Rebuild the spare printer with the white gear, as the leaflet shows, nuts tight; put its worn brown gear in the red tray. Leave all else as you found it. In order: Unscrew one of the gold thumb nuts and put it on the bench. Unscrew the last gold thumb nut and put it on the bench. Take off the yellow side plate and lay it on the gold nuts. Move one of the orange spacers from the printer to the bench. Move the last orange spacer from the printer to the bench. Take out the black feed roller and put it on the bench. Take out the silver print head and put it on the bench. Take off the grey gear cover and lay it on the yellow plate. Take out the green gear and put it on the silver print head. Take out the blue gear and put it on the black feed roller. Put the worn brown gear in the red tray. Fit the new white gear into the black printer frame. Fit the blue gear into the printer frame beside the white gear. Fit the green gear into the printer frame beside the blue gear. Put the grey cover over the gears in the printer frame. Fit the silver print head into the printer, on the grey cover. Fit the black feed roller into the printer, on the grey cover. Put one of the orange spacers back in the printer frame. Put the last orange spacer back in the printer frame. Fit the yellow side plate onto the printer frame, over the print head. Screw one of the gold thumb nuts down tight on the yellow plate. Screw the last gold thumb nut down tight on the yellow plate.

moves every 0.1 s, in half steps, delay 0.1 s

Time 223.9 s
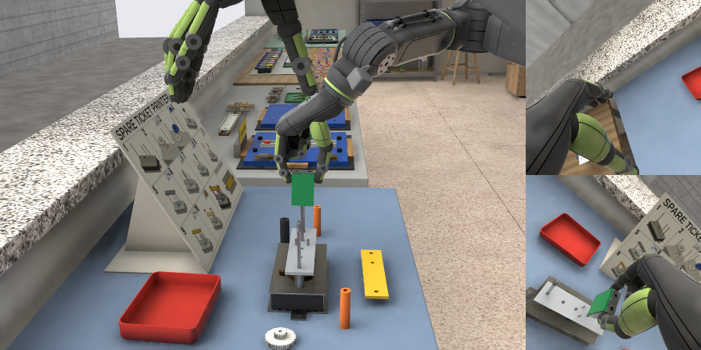C520 R513576480500600500401500511019t515521625i515567626m507544565r490541558l479540552e595527528 L495526390500600499600500495096t515512623i521394624m504394625r487393622l472396602e550511327

R520472533501524503500
R527496544500534500500
R527512547500536500500m500501500r499501499l500501499e523506509
R527520547502536501500e523506509
R529522548502538501500
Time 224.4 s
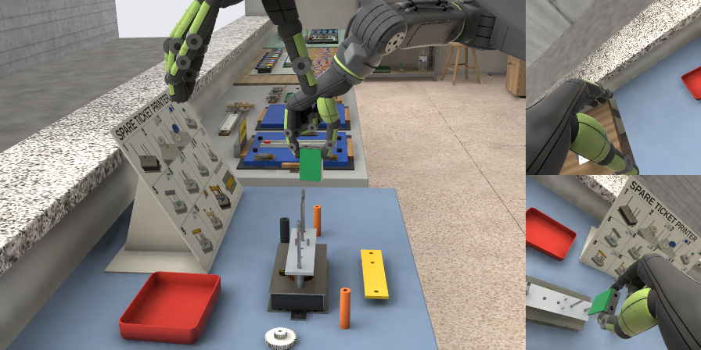C520 R518573491499600500407499537020t515521625i515567626m507545563r490542556l478541551e602528531 L495526391500600499600500495096t515512623i521394624m504394625r487393622l472396602e550511327

R529522548502538501500
R530522547502538501500
R527524547502538501500
R527528547503536499500
R524536541501532498500
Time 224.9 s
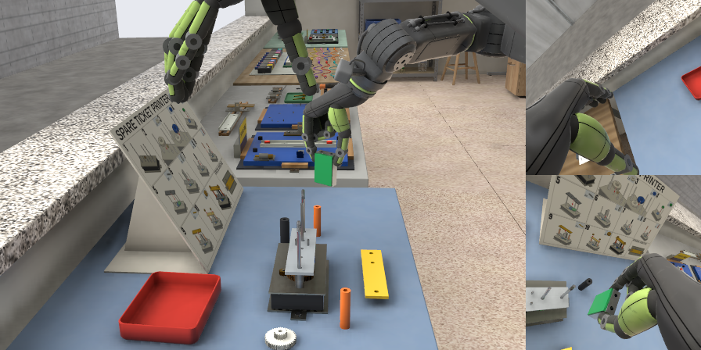C520 R525580503498600501424498565020t515521625i515567626m507545563r490542556l478542551e607531533 L495526390500600499600500495096t515512623i521394624m504394625r487393622l472396602e550511327

R518548528500522500500
R512554515502512501500
R507552504
R501550498
R501550498500500500500e488504497
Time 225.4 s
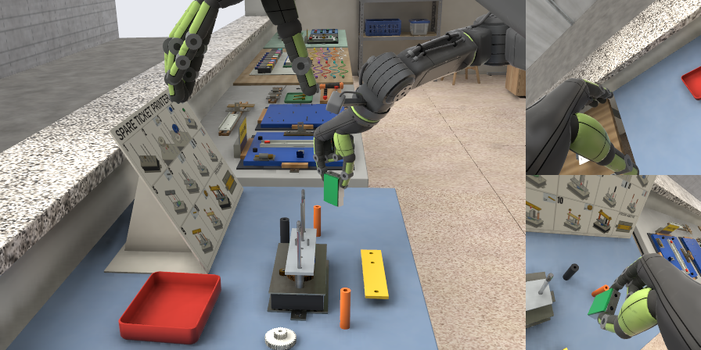C520 R529595510499600502437497577020t515521625i515567626m507545563r490542556l478542551e608536533 L495526390500600499600500495096t515512623i521394624m504394625r487393622l472396602e550511327

R502550497e488502497
R502550497
R504548498
R503542499
R501530498
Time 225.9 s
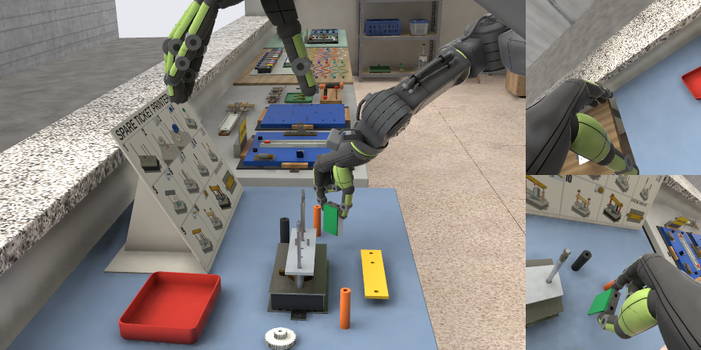C520 R529608510499600502437498577020t515521625i515567626m507545563r490542556l478542551e605537533 L495526390500600499600500495096t515512623i521394624m504394625r487393622l472396602e550511327

R501512498
hold
hold
R500504500496500500500
R498514503493500500500
